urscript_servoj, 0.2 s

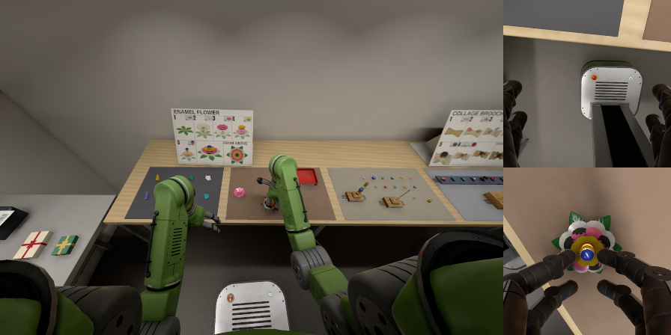R joints -10 -5 35 88 107 162 143, 462 -133 43, 0 0 -100, 89 -45 0, 20, tips 19 -18 147, 18 18 147, -18 18 146, -18 -18 146. L joints -3 -58 87 85 117 152 -150, 344 182 103, 0 0 -100, 0 -100 0, 126, tips 18 74 147, 18 -74 147, -18 -74 147, -18 74 147. Torso joints 757. Base. Camera 108 -5 736, 63 -4 -78, -6 -100 0
servoj([-0.1672, -0.0905, 0.6030, 1.5428, 1.8749, 2.8335, 2.5038]) # right
rq_move(214) # right
set_thumb([0.019, -0.018, 0.147]) # right
set_index([0.018, 0.018, 0.147]) # right
set_middle([-0.018, 0.018, 0.146]) # right
set_ring([-0.018, -0.018, 0.146]) # right
servoj([-0.0598, -1.0181, 1.5232, 1.4885, 2.0374, 2.6487, -2.6151]) # left
rq_move(0) # left
set_thumb([0.018, 0.074, 0.147]) # left
set_index([0.018, -0.074, 0.147]) # left
set_middle([-0.018, -0.074, 0.147]) # left
set_ring([-0.018, 0.074, 0.147]) # left
set_torso([0.757])
set_base([0.000, 0.000, 0.0000])

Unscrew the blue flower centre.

servoj([-0.1683, -0.0878, 0.5920, 1.5523, 1.8675, 2.8414, 2.5411]) # right
set_base([0.000, 0.000, -0.0001])
